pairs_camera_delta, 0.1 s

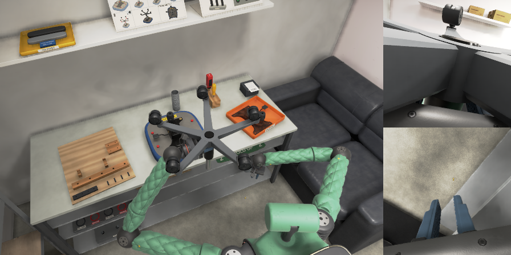R 462 361 1963, 2 68 74, -95 -21 23, 22. L 103 68 1300, 94 -31 16, 34 69 -64, 49. Base. Camera 2251, -3 -67 -74

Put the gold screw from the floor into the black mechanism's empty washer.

R: position x=+1 y=+5 z=+6 rotation rx=+0.1 ry=+0.0 rz=+0.0 | L: position x=+1 y=+3 z=+2 grip=-10
